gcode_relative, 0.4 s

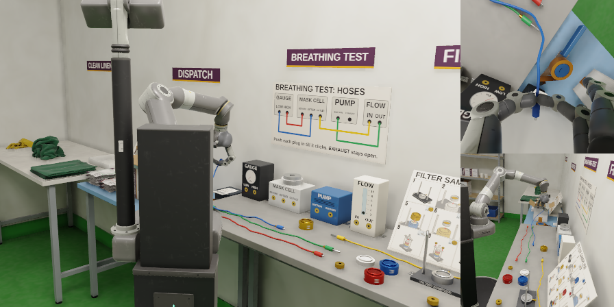R 717 -48 174, 25 7 -97, 22 97 13, 0, tips 0 -13 158, 30 95 176, 0 10 160, -30 95 176. Base. Camera -1254 -210 616, 98 5 -19, 6 -100 1

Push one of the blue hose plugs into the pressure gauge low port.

G91 G1 X2.5 Y-41.0 Z-63.8 A1.4 B5.7 C-15.2 S0.0
